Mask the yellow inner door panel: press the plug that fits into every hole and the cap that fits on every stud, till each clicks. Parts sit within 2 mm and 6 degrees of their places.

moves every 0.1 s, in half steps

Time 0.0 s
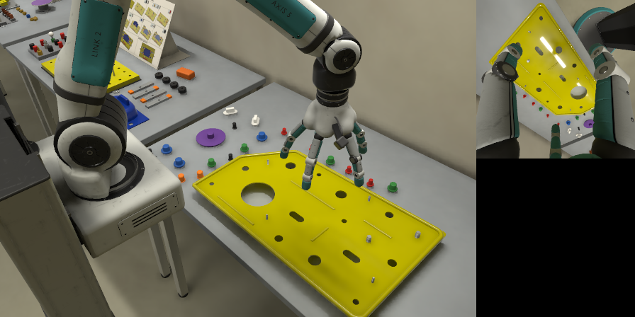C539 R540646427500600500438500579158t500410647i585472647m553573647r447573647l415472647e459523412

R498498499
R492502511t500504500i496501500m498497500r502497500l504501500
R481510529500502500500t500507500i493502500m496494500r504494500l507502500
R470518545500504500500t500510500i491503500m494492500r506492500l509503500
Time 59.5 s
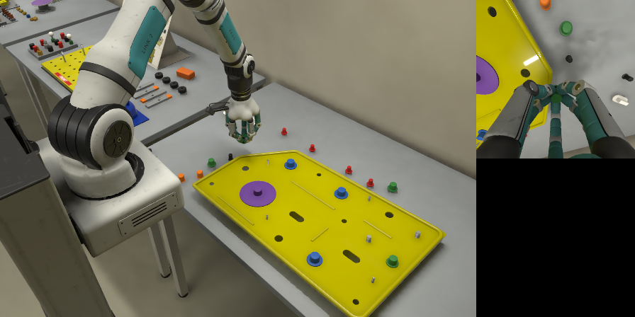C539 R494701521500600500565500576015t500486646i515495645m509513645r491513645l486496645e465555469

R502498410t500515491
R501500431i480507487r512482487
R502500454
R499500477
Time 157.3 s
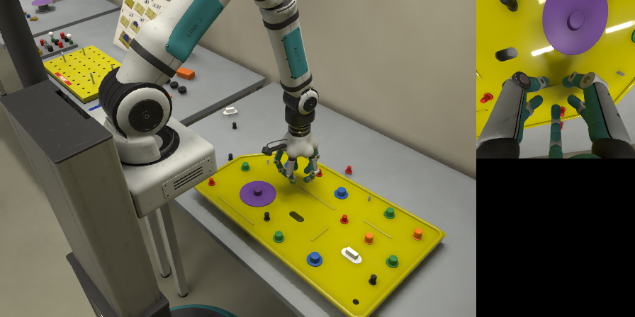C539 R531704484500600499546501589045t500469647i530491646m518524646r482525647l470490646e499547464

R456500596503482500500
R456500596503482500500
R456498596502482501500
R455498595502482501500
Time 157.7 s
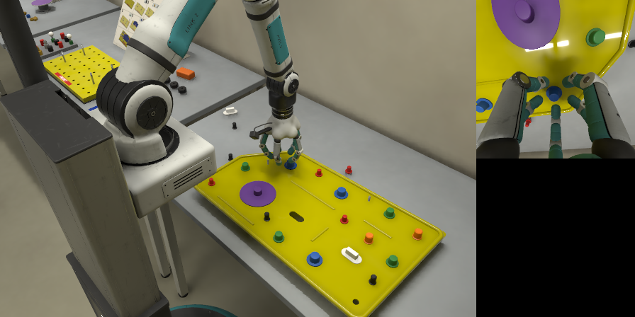C539 R521704506500600499534500594045t500469647i530491646m518524646r482525647l470490646e492549477

R457500595502480501500
R457500595502480501500
R457500595502482501500
R457498595500482500500
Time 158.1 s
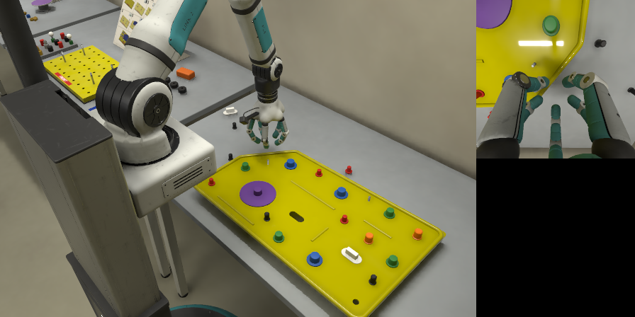C539 R512705527500600499520501598045t500469647i530491646m518524646r482525647l470490646e484552487

R457498595500482500500
R456498596503482500500
R456500593503482500500
R457498595502484501500
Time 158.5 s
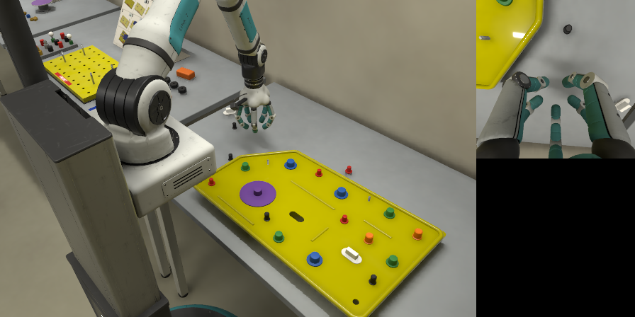C539 R502705549501600499506501600045t500469647i530491646m518524646r482525647l470490646e477558496

R457498595502484501500
R457498595502484501500
R456500596502484501500
R456500596503486500500
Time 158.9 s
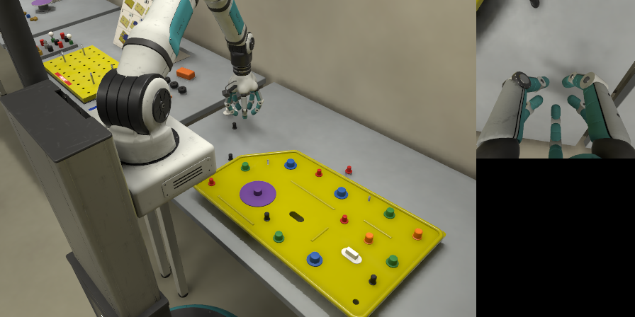C539 R493705571500600499494501600045t500469647i530491646m518524646r482525647l470490646e470568505

R456504593503488500500
R457508592500488500500
R461512587500488500500
R464514577503490500500
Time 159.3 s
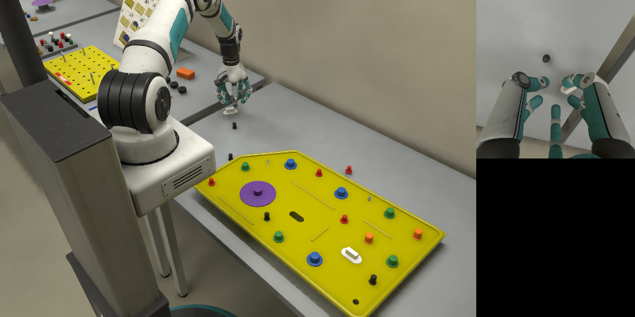C539 R485707589500600499486501599045t500469647i530491646m518524646r482525647l470490646e464583512

R474510556503494500500
R485506534502496501500
R493500515
hold
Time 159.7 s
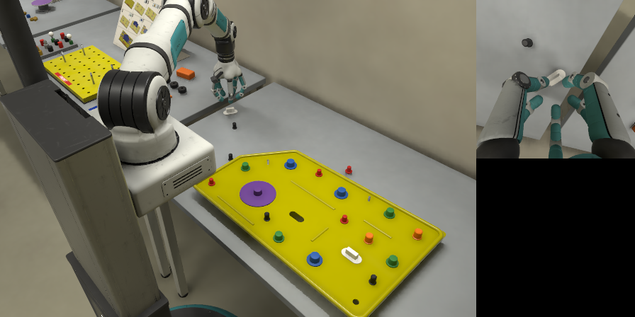C539 R480709601500600499481501598045t500469647i530491646m518524646r482525647l470490646e462593515

hold
hold
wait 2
R501498496
R502498494
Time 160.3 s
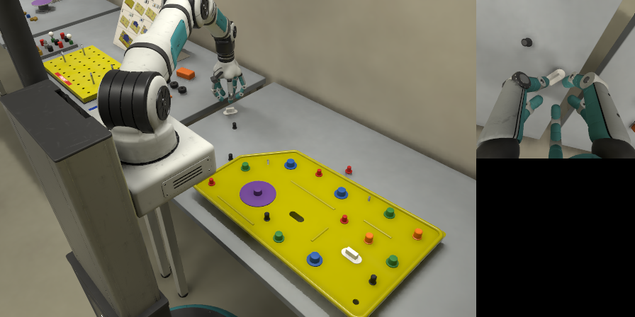C539 R480709601500600500481500598045t500469647i530491646m518524646r482525647l470490646e462593515

hold
hold
hold
R500514497
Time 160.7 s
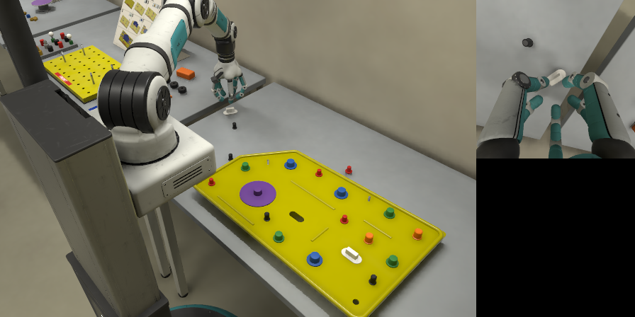C539 R480709600500600500481500598045t500469647i530491646m518524646r482525647l470490646e462592515

R498534496
R499552494
R500554497
R500544497
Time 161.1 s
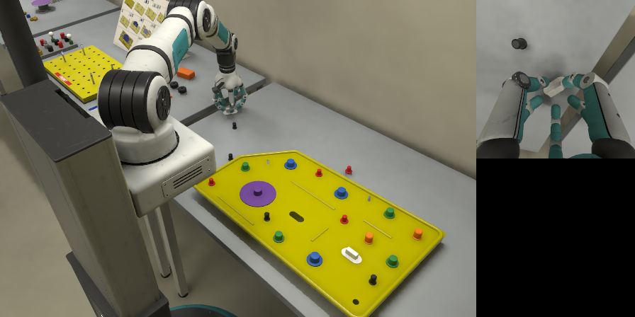C539 R480721600500600499481501598045t500469647i530491646m518524646r482525647l470490646e463601516

R500526497
R500510497
hold
R500498497
Rt500503499i499500500m500499500r501499500
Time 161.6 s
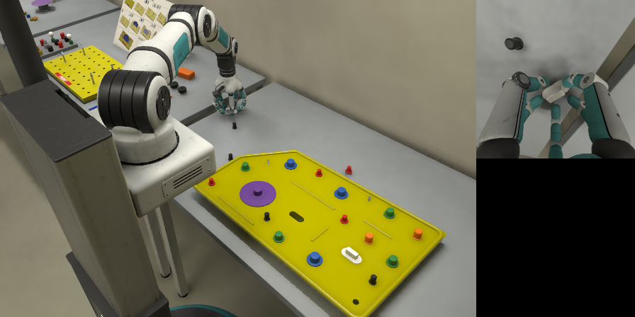C539 R480724600500600500481500598045t500469647i530491646m518524646r482525647l470490646e463605516

Rt500506499i496501500m498497500r503496500l503501500
Rt500505500l503501501
Rt500504500i496501500m497497500r503496500l503501500
Rt500504500i496501500m497497500r503496500l504501500
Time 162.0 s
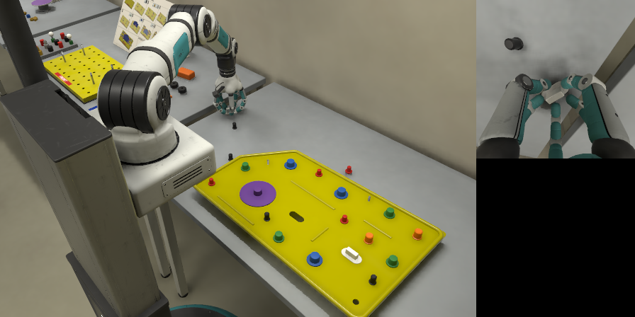C539 R480724600500600500481500598036t500475647i527491647m516522646r485521647l472491647e463605516

Rt500505500i501500500m498497500r503496500l501500500
Rt500504500i501500500m498496500r503496500
Rt500504500m498496500r503495499
Rt500505500m497496500r503495500
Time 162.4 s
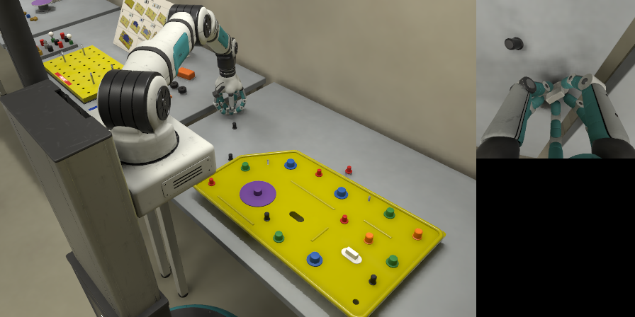C539 R480724600500600500481500598027t500480646i527491647m514518646r488517647l472491647e463605516

Rm497496500r503496500
Rt500505500m497496500r500499500
Rt500505500m497496500r499501500
Rt500501499i496501499m498498498r502497498l503501499
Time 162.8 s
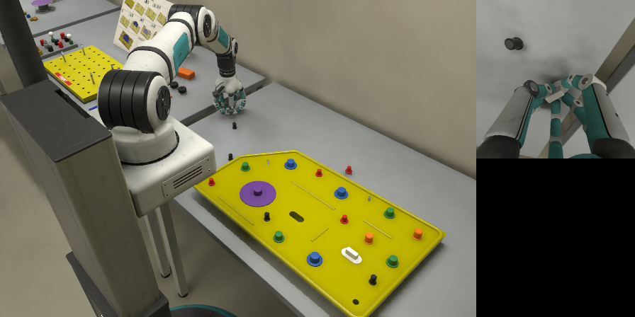C539 R480724600500600500481500598019t500485647i528491647m511515648r489515647l472491647e463605516

Rt500504497i492502497m496494496r505492496l508503497
Rt500507495i488504495m493490493r508488493l512504495
hold
hold
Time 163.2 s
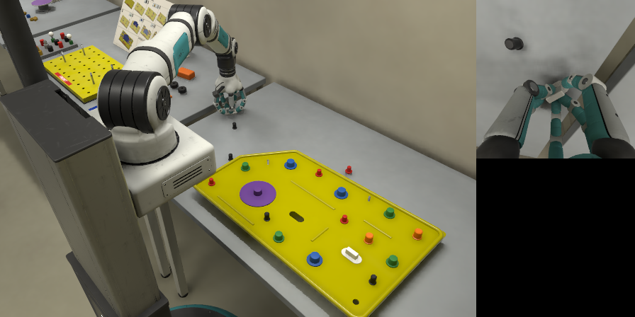C539 R480724600500600500481500598013t500486646i528492647m507510644r491515647l472490647e463605516

hold
R500478497
R501454496
R502424491501504498500
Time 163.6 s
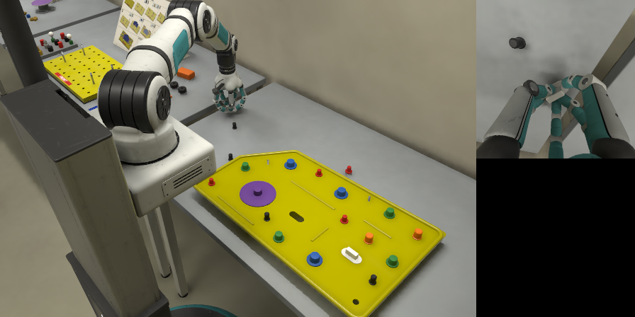C539 R480719600500600500481500598013t500486646i528492647m507510644r491515647l473490647e463600516

R505408478500508500500
R513414453500512500500
R523438426500514500500
R530464408500516500500
